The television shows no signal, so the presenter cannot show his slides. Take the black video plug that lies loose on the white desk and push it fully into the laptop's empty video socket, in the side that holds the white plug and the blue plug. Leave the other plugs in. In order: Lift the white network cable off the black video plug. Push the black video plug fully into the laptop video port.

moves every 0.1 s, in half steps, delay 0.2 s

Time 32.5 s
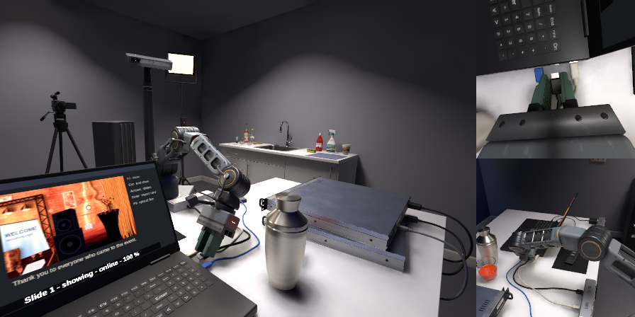C510 R480588382463582456425501566019e451523471

R494502493
R495500496
hold
hold
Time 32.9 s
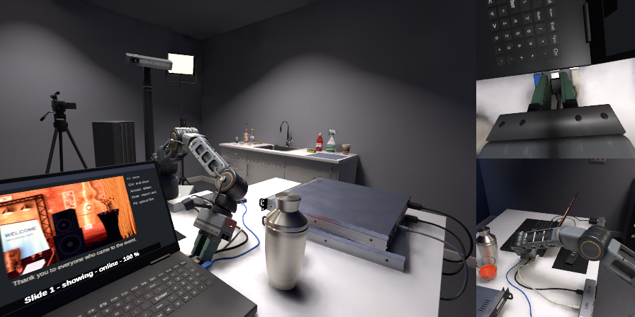C510 R478589380463582456424501565019e451524469

hold
R498500499502500501500
R497500497503500499500
R495500496
R495500496503500499500
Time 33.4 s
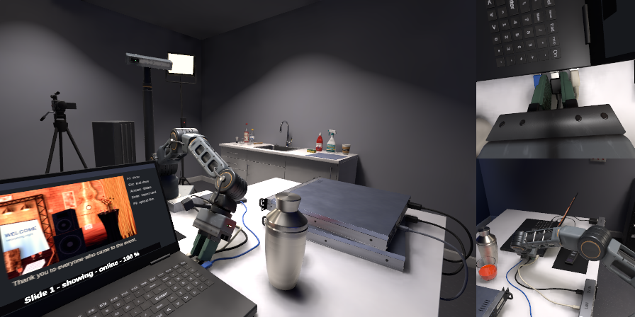C510 R478589380463582457424500565019e450524469

R496498494
R495500492500500500500
R494500493
R494500493
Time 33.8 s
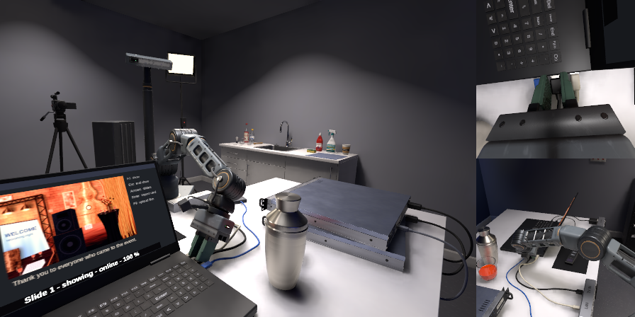C510 R477589378464583458424500566019e450525468

R491502490
R490502488
hold
hold
